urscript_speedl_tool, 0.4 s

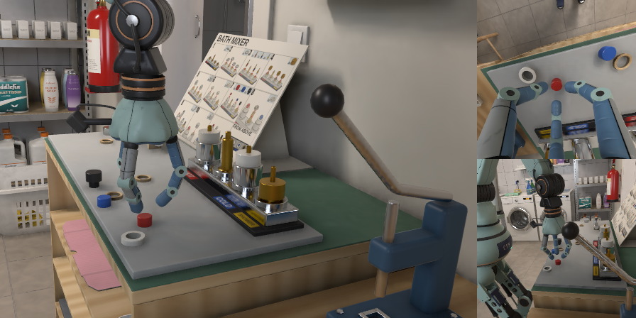R -124 270 691, 1 100 0, 28 0 96, 31, tips 0 -24 146, 21 12 146, -20 12 146. Base. Camera 325, 1 28 96, 100 -5 0

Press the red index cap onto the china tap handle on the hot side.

speedl(in_tool([0.001, -0.001, 0.065, 0.00, 0.00, 0.00]), a=5)
rq_move(215)
set_thumb([0.000, 0.011, 0.000])
set_index([-0.010, -0.005, 0.000])
set_middle([0.011, -0.006, 0.000])
set_base([0.000, 0.000, 0.000])
